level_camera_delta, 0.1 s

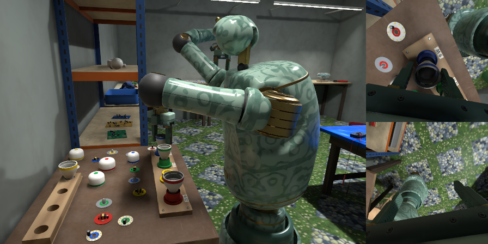R 218 75 1314, 0 100 -1, 65 1 76, 110. L -85 331 901, 0 100 0, 84 0 -54, 56. Base. Camera 411, 0 27 96, 100 -2 0

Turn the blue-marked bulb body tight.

R500500500 L500500500500447500500 B500500500
